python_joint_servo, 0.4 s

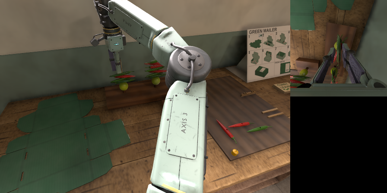R joints 13 112 -82 64 -74 107 -69, 781 217 1041, 0 -1 -100, 83 56 0, 21. Torso joints 617. Base. Camera 240 12 1356, 75 11 -65, 15 -99 0
arm.servo_j([0.232, 1.953, -1.423, 1.122, -1.283, 1.864, -1.205])
arm.gripper.move(0.021)
torso.move(0.617)
base.move(0.000, 0.000, 0.000)

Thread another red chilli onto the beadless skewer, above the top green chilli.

arm.servo_j([0.469, 1.988, -1.286, 1.479, -1.160, 1.871, -1.015])
